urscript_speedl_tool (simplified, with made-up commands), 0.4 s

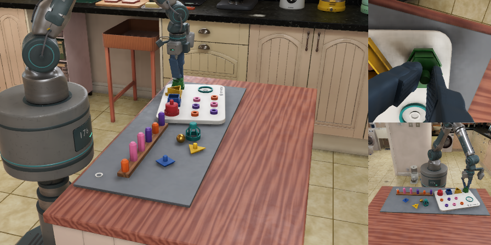R -23 589 1630, 2 100 5, 35 -6 94, 12. Base. Camera 669, 0 44 90, 100 0 0

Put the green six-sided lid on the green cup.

speedl(in_tool([0.001, -0.001, 0.012, 0.00, 0.00, 0.00]), a=5)
rq_move(193)
set_base([0.000, 0.000, 0.000])
